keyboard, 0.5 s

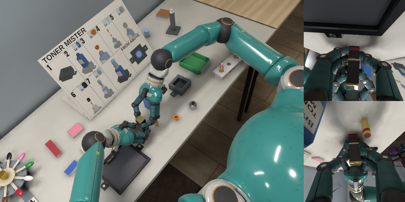R -148 799 492, -40 77 -49, 76 -2 -65, 18, tips 0 -17 144, 12 18 146, -12 18 146. L -157 842 483, 48 68 55, -76 1 65, 18, tips 0 17 145, 12 -18 146, -12 -18 146. Base. Camera 1665, -11 81 58, 99 14 0

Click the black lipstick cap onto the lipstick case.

R> f2 x14 L> x15
